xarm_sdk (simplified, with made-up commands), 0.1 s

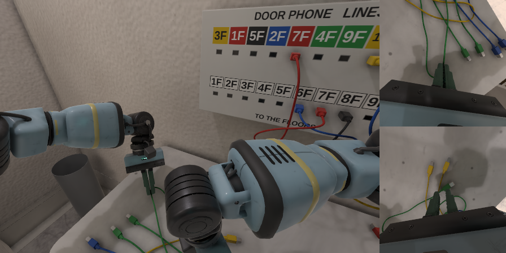R 395 -42 808, 9 -24 -97, -92 -39 1, 16. L 559 137 785, -43 -17 -89, -34 94 -1, 3. Base. Head 2 31. Camera 241 3 1207, 86 3 -51, 3 -100 0
right.set_servo_cartesian([395.4, -41.7, 807.9, 179.6, -14.6, -67.1])
right.set_gripper_position(122)
left.set_servo_cartesian([558.5, 136.8, 784.5, -179.3, -27.3, -160.4])
left.set_gripper_position(21)
base.move(0.0, 0.0, 0.0)
head.move(2.0, 30.9)

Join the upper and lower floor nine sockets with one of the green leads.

right.set_servo_cartesian([408.1, -45.4, 805.4, 179.4, -15.3, -75.6])
left.set_servo_cartesian([558.5, 136.6, 784.7, -179.3, -27.3, -160.4])
left.set_gripper_position(2)
base.move(-0.1, 0.0, 0.0)
